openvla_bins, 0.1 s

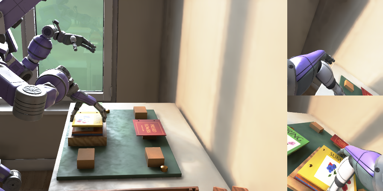R -234 102 1381, 0 96 29, 99 -4 13, 96, tips 15 -20 119, 21 114 120, 4 112 122, -12 113 118. L -314 -253 1747, 60 65 -47, -72 18 -67, 96, tips 15 12 123, 21 -106 124, 4 -106 125, -13 -107 122. Base. Camera 625, 5 -95 -31

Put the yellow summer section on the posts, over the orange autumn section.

128 129 129 128 128 128 255 128 128 128 128 128 128 128 128 128 128 128 128 128 128 128 128 128 128 255 128 128 128 128 128 128 128 128 128 128 128 128 128 128 128
